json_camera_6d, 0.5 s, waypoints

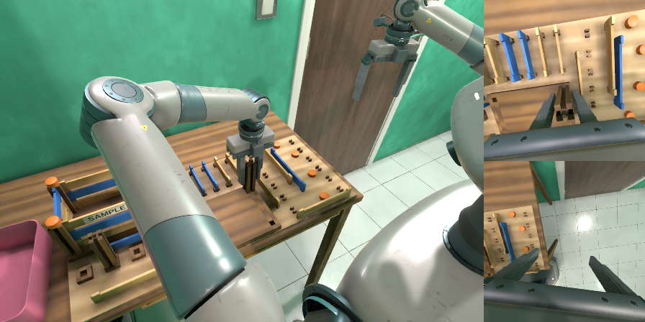R 433 -216 899, -1 74 68, 98 -12 15, 128. L 23 51 868, -1 73 68, 89 -30 34, 43. Camera 713, 1 -73 -68
{"right": {"position": [0.433, -0.216, 0.899], "rotation": [-0.191, -0.667, 0.721, 0.982, -0.122, 0.147], "gripper": 0.128}, "left": {"position": [0.023, 0.051, 0.868], "rotation": [-0.458, -0.607, 0.649, 0.889, -0.305, 0.343], "gripper": 0.043}}

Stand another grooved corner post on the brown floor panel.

{"right": {"position": [0.433, -0.216, 0.899], "rotation": [-0.191, -0.667, 0.721, 0.982, -0.123, 0.146], "gripper": 0.128}, "left": {"position": [0.023, 0.034, 0.854], "rotation": [-0.458, -0.607, 0.650, 0.889, -0.303, 0.344], "gripper": 0.046}}
